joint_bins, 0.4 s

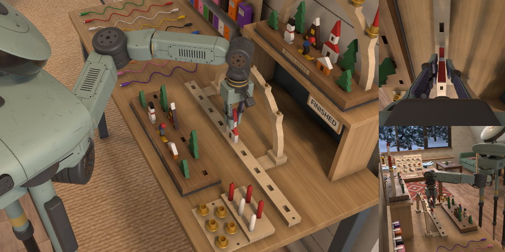R joints -36 104 86 97 76 92 50, 730 -122 97, 0 0 -100, 93 -37 0, 19. Torso joints 610. Base. Camera -88 -684 1004, 53 49 -69, 68 -73 1

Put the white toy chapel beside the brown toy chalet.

128 122 134 129 132 123 128 2 128 128 128 128
